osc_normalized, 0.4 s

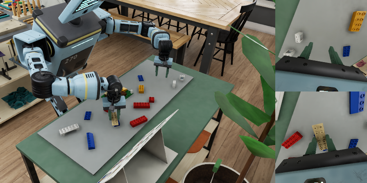R 561 -180 71, 0 -1 -100, -68 -73 1, 31. L 552 306 88, -1 0 -100, -92 -39 1, 55. Base. Camera 1175 -880 938, -45 66 -60, 81 59 4

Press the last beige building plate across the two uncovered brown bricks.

[-0.254, 0.400, -0.002, 0.006, 0.000, -0.444, 0.99, 0.319, 0.506, -0.016, 0.007, 0.006, 0.188, 0.01, 0.000, 0.000, 0.000]
